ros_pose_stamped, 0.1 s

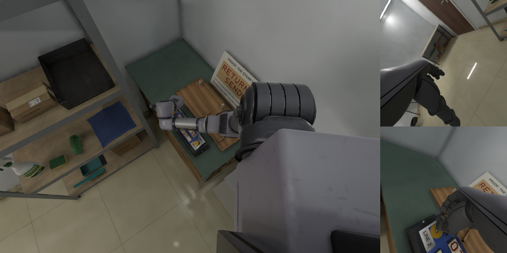R 318 -558 879, 0 -6 -100, -25 -97 6, 18, tips 20 38 120, 23 70 125, 5 73 125, -11 40 66, -27 37 59. L 277 275 931, -1 33 -94, -92 -37 -12, 96, tips 15 12 123, 26 -105 124, 5 -106 125, -16 -106 122, -40 -102 103. Base. Head -83 66. Camera 167 -61 1752, 5 -41 -91, -99 -12 0
right_pose: {position: {x: 0.3180, y: -0.5581, z: 0.8794}, orientation: {x: 0.992, y: -0.125, z: 0.001, w: 0.029}}
right_gripper: {position: 0.0181}
right_thumb: {thumb_x: 0.0205, thumb_y: 0.0382, thumb_z: 0.1202}
right_index: {index_x: 0.0225, index_y: 0.0696, index_z: 0.1251}
right_middle: {middle_x: 0.0050, middle_y: 0.0731, middle_z: 0.1252}
right_ring: {ring_x: -0.0113, ring_y: 0.0403, ring_z: 0.0658}
right_little: {little_x: -0.0270, little_y: 0.0373, little_z: 0.0592}
left_pose: {position: {x: 0.2769, y: 0.2752, z: 0.9313}, orientation: {x: -0.822, y: 0.544, z: 0.097, w: 0.139}}
left_gripper: {position: 0.0960}
left_thumb: {thumb_x: 0.0151, thumb_y: 0.0120, thumb_z: 0.1231}
left_index: {index_x: 0.0259, index_y: -0.1054, index_z: 0.1244}
left_middle: {middle_x: 0.0050, middle_y: -0.1062, middle_z: 0.1253}
left_ring: {ring_x: -0.0161, ring_y: -0.1062, ring_z: 0.1217}
left_little: {little_x: -0.0397, little_y: -0.1020, little_z: 0.1032}
base: {forward: 0.0000, left: 0.0000, turn_left: 0.000}
head: {pan: -1.449, tilt: 1.151}

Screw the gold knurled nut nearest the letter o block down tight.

right_pose: {position: {x: 0.3165, y: -0.5420, z: 0.8684}, orientation: {x: 0.992, y: 0.123, z: 0.007, w: 0.023}}
right_gripper: {position: 0.0631}
right_thumb: {thumb_x: 0.0157, thumb_y: -0.0086, thumb_z: 0.1228}
right_index: {index_x: 0.0226, index_y: 0.0693, index_z: 0.1247}
right_middle: {middle_x: 0.0050, middle_y: 0.0693, middle_z: 0.1255}
right_ring: {ring_x: -0.0108, ring_y: 0.0403, ring_z: 0.0659}
right_little: {little_x: -0.0268, little_y: 0.0373, little_z: 0.0593}
left_pose: {position: {x: 0.2763, y: 0.2806, z: 0.9326}, orientation: {x: -0.821, y: 0.544, z: 0.098, w: 0.141}}
left_thumb: {thumb_x: 0.0150, thumb_y: 0.0120, thumb_z: 0.1231}
left_ring: {ring_x: -0.0161, ring_y: -0.1064, ring_z: 0.1217}
